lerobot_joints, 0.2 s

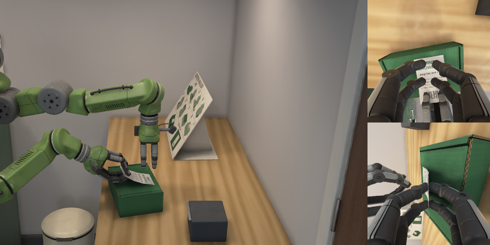R joints -43 -23 46 87 -12 -73 -123, 534 65 117, 84 13 -53, -52 -9 -85, 0, tips 18 -6 146, 18 6 145, -18 6 146, -18 -6 146. L joints -13 26 66 11 46 -129 147, 614 76 142, 0 0 -100, -5 -100 0, 10, tips 18 13 146, 18 -13 147, -18 -13 146, -18 12 147. Torso joints 685. Base. Camera 481 -1338 861, 16 91 -37, 99 -16 4
{"right_j1.pos": -43.4, "right_j2.pos": -22.9, "right_j3.pos": 46.4, "right_j4.pos": 87.3, "right_j5.pos": -12.5, "right_j6.pos": -73.0, "right_j7.pos": -123.3, "right_grip.pos": 0, "right_thumb_x.pos": 18.4, "right_thumb_y.pos": -5.8, "right_thumb_z.pos": 145.7, "right_index_x.pos": 18.4, "right_index_y.pos": 6.0, "right_index_z.pos": 145.2, "right_middle_x.pos": -18.4, "right_middle_y.pos": 5.6, "right_middle_z.pos": 145.7, "right_ring_x.pos": -18.4, "right_ring_y.pos": -6.0, "right_ring_z.pos": 145.9, "left_j1.pos": -12.9, "left_j2.pos": 25.6, "left_j3.pos": 66.2, "left_j4.pos": 11.3, "left_j5.pos": 46.4, "left_j6.pos": -129.3, "left_j7.pos": 146.6, "left_grip.pos": 8, "left_thumb_x.pos": 18.2, "left_thumb_y.pos": 12.8, "left_thumb_z.pos": 146.4, "left_index_x.pos": 18.4, "left_index_y.pos": -12.9, "left_index_z.pos": 146.7, "left_middle_x.pos": -18.4, "left_middle_y.pos": -12.6, "left_middle_z.pos": 146.4, "left_ring_x.pos": -18.4, "left_ring_y.pos": 12.3, "left_ring_z.pos": 146.7, "t1.pos": 685.3, "forward.pos": 0.0, "left.pos": 0.0, "turn_left.pos": 0.0}

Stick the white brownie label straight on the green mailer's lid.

{"right_j1.pos": -43.6, "right_j2.pos": -23.2, "right_j3.pos": 45.1, "right_j4.pos": 86.8, "right_j5.pos": -13.8, "right_j6.pos": -71.0, "right_j7.pos": -122.6, "right_grip.pos": 0, "right_thumb_x.pos": 18.4, "right_thumb_y.pos": 1.4, "right_thumb_z.pos": 142.4, "right_index_x.pos": 18.4, "right_index_y.pos": -3.8, "right_index_z.pos": 140.5, "right_middle_x.pos": -18.4, "right_middle_y.pos": -5.0, "right_middle_z.pos": 140.7, "right_ring_x.pos": -18.4, "right_ring_y.pos": 5.9, "right_ring_z.pos": 140.4, "left_j1.pos": -13.1, "left_j2.pos": 23.8, "left_j3.pos": 67.1, "left_j4.pos": 11.9, "left_j5.pos": 46.1, "left_j6.pos": -128.8, "left_j7.pos": 146.5, "left_grip.pos": 8, "left_thumb_x.pos": 18.2, "left_thumb_y.pos": 12.8, "left_thumb_z.pos": 146.5, "left_index_x.pos": 18.4, "left_index_y.pos": -13.3, "left_index_z.pos": 146.4, "left_middle_x.pos": -18.4, "left_middle_y.pos": -12.7, "left_middle_z.pos": 146.3, "left_ring_x.pos": -18.4, "left_ring_y.pos": 12.9, "left_ring_z.pos": 146.5, "t1.pos": 685.4, "forward.pos": -0.2, "left.pos": 0.0, "turn_left.pos": 0.0}
